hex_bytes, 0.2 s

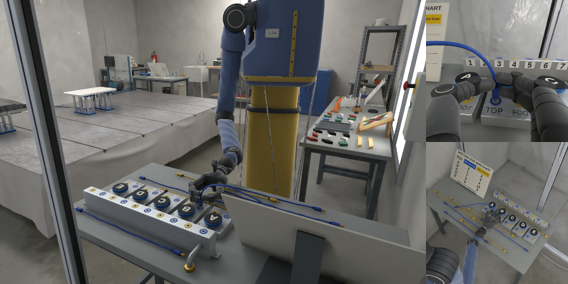R -48 537 879, -41 11 -91, -91 5 42, 2, tips 0 -15 158, 15 6 160, -15 14 160. Base. Camera 605, 0 34 94, 100 0 0

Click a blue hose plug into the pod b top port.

7BB801811800800800FFF800800800800800800800800800800800800
